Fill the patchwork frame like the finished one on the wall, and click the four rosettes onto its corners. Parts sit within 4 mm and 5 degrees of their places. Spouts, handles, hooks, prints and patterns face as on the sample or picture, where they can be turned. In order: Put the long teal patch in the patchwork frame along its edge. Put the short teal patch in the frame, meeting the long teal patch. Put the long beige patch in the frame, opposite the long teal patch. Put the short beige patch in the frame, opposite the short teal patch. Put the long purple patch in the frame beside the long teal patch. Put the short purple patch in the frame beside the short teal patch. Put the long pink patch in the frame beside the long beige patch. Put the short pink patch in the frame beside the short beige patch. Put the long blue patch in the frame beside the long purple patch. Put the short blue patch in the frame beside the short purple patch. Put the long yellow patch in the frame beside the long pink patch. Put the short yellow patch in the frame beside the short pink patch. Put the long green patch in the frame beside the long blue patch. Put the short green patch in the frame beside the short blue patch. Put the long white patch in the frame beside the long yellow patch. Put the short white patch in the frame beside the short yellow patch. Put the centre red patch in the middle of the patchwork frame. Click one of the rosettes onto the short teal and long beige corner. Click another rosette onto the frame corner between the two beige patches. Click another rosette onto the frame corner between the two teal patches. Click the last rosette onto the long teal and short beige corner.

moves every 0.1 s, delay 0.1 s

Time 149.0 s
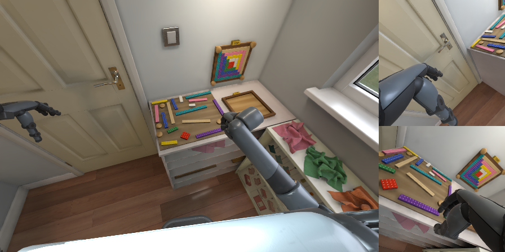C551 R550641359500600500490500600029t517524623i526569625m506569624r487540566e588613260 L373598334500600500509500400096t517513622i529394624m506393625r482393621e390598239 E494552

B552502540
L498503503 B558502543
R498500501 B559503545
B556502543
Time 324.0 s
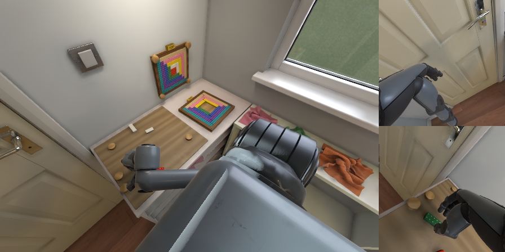C550 R446644314501600501414500551029t516524624i526570625m506570624r487540566e554617297 L340599217501600500576499435096t517513622i529394623m506393625r482393621e420598159 E450551

R501500500
hold
R500500500
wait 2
R499505499
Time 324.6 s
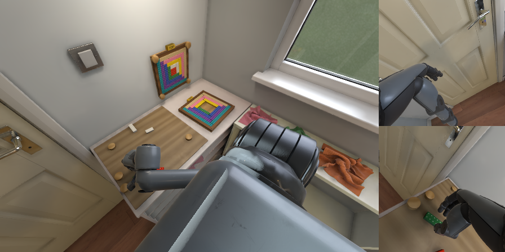C550 R447644314501600501414500552029t516524624i526570625m506570624r487540566e554617296 L340599217501600500576499435096t517513622i529394623m506393625r482393621e420598159 E450551

R499511499
R499513499
R500512500
R500509500
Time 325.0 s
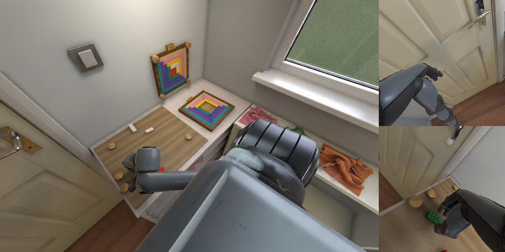C550 R446648314501600501414500552029t516524624i526570625m506570624r487540566e555617296 L340599217501600500576499435096t517513622i529394623m506393625r482393621e420598159 E450551

R500506500t501504500i500496500m500497500
R500504500t501506500i499493500m500495500
hold
R500501500t500505500i499493500m500495500
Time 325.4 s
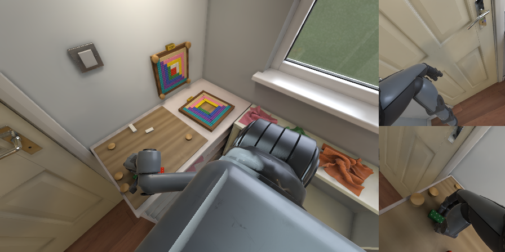C550 R446651314501600501414500552021t517528624i525565625m506566625r487540566e555617295 L340599217501600500576499435096t517513622i529394623m506393625r482393621e420598159 E450551

Rt500499500i500498499m500495500
Rm500498500
Rt500506498i500495498m500499499
Rt501511497i499494499m500499499r500500498
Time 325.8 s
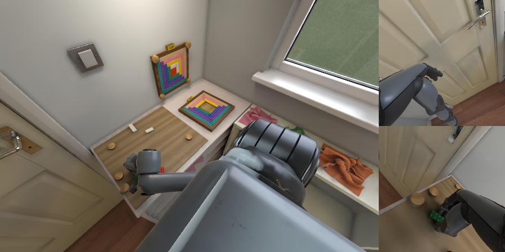C550 R446651314501600501414500552019t517527624i525563625m506563625r487540566e555617295 L340599217501600500576499435096t517513622i529394623m506393625r482393621e420598159 E450551

R501500500t501514496i499493498m500497498r500500497
R501498500
R500490500t502512497m500496498r500500497
R502480501r500500497
